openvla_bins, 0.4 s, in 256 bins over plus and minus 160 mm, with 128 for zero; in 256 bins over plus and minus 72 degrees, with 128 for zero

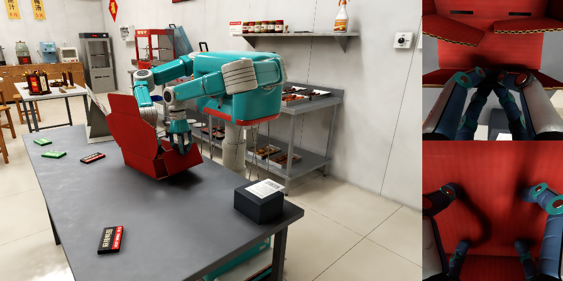R -253 97 1230, 4 95 32, -2 32 -95, 91, tips 0 -53 123, 48 0 122, 0 51 122, -54 0 123. L -110 41 1077, 10 96 25, 0 -25 97, 5, tips 0 10 124, 10 0 124, 0 -8 124, -9 0 123. Base. Camera 547, -1 -94 -35

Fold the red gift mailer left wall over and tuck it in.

128 128 128 128 128 128 201 128 128 128 132 128 128 128 131 129 128 128 128 127 127 129 128 128 128 0 128 133 130 132 128 130 128 123 131 123 128 131 128 128 128
